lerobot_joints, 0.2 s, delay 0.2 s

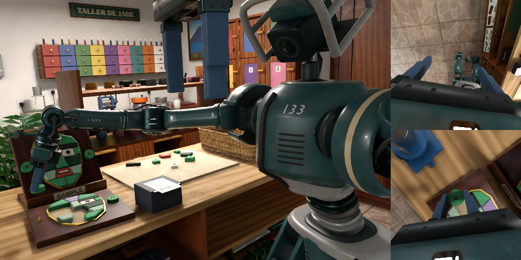R joints 83 40 -68 49 -110 81 14, 664 -408 131, 34 -4 -94, -13 -99 0, 36. L joints -28 141 58 82 134 -109 37, 409 253 423, 0 0 -100, 0 -100 0, 110. Torso joints 377. Base. Camera 528 572 438, -35 -92 -19, -93 36 -5
{"right_j1.pos": 83.5, "right_j2.pos": 40.3, "right_j3.pos": -68.2, "right_j4.pos": 49.3, "right_j5.pos": -110.2, "right_j6.pos": 80.7, "right_j7.pos": 14.2, "right_grip.pos": 33, "left_j1.pos": -27.6, "left_j2.pos": 141.4, "left_j3.pos": 58.2, "left_j4.pos": 81.8, "left_j5.pos": 133.7, "left_j6.pos": -108.8, "left_j7.pos": 37.0, "left_grip.pos": 100, "t1.pos": 376.8, "forward.pos": 0.0, "left.pos": 0.0, "turn_left.pos": 0.0}

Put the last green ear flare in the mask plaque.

{"right_j1.pos": 77.2, "right_j2.pos": 38.8, "right_j3.pos": -68.7, "right_j4.pos": 47.9, "right_j5.pos": -109.7, "right_j6.pos": 73.1, "right_j7.pos": 9.9, "right_grip.pos": 0, "left_j1.pos": -27.5, "left_j2.pos": 141.4, "left_j3.pos": 58.3, "left_j4.pos": 81.9, "left_j5.pos": 133.7, "left_j6.pos": -108.8, "left_j7.pos": 37.1, "left_grip.pos": 100, "t1.pos": 376.9, "forward.pos": 0.0, "left.pos": 0.1, "turn_left.pos": 0.0}
